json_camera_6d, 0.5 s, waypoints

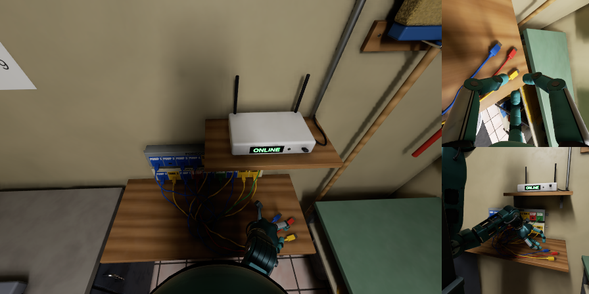R 210 304 678, 69 24 69, 65 23 -73, 30, tips 0 -23 153, 21 12 152, -20 12 153. Base. Camera 1678, 0 -68 -73
{"arm": {"position": [0.210, 0.304, 0.678], "rotation": [0.329, -0.944, 0.000, 0.648, 0.225, -0.728], "gripper": 0.030, "thumb": [0.000, -0.023, 0.153], "index": [0.021, 0.012, 0.152], "middle": [-0.020, 0.012, 0.153]}, "base": [0.000, 0.000, 0.000]}

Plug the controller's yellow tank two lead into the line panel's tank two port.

{"arm": {"position": [0.230, 0.342, 0.691], "rotation": [0.386, -0.923, -0.005, 0.610, 0.259, -0.749], "gripper": 0.031, "thumb": [0.000, -0.023, 0.153], "index": [0.021, 0.012, 0.152], "middle": [-0.020, 0.011, 0.153]}, "base": [0.000, 0.000, 0.000]}
